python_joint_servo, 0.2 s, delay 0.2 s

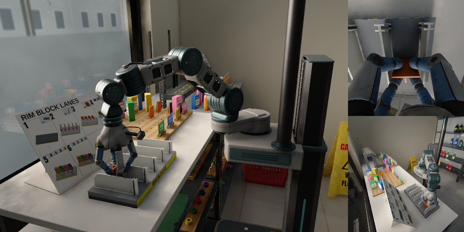R joints -47 -8 42 68 4 70 9, 458 514 956, 2 -1 -100, 74 67 1, 26, tips 0 -22 157, 23 0 158, 0 23 158, -23 0 158. Torso joints 596. Base. Camera 5 1202 1395, 32 -89 -31, -94 -33 -4
arm.servo_j([-0.822, -0.144, 0.727, 1.185, 0.067, 1.224, 0.164])
arm.gripper.move(0.026)
arm.move_thumb(0.000, -0.022, 0.157)
arm.move_index(0.023, 0.000, 0.158)
arm.move_middle(0.000, 0.023, 0.158)
arm.move_ring(-0.023, 0.000, 0.158)
torso.move(0.596)
base.move(0.000, 0.000, 0.000)

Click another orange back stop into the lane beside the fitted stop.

arm.servo_j([-0.814, -0.144, 0.658, 1.141, 0.096, 1.335, 0.126])
arm.move_index(0.022, 0.000, 0.158)
arm.move_ring(-0.022, 0.000, 0.158)
